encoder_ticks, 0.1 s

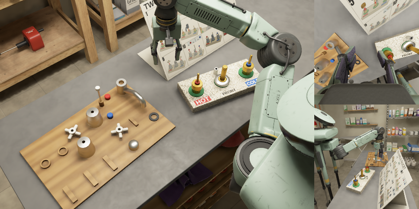R joints 71 113 -69 91 115 -110 73, 674 -165 166, -1 0 -100, -69 -72 0, 60. Torso joints 580. Base. Camera 172 435 943, 40 -44 -80, -75 -66 -1
2852,3331,1266,3081,3352,802,2874,60,580,0,0,2048

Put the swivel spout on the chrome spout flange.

2775,3320,1248,3051,3329,808,2802,60,580,0,0,2048
